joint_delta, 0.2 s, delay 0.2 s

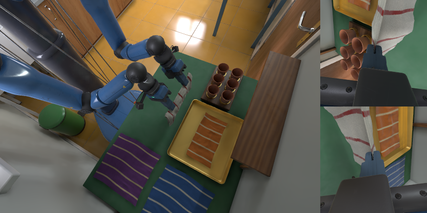R joints -37 14 114 -22 -95 -62, 535 24 173, 62 1 -79, 79 0 62, 2. L joints -9 4 128 -6 -94 -83, 535 165 172, 62 1 -79, -79 -1 -62, 2. Torso joints 641. Base. Camera 656 -197 796, -25 30 -92, 87 48 -8

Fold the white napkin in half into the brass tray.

R578480495517603448501 L433536422446597559501 B500500500
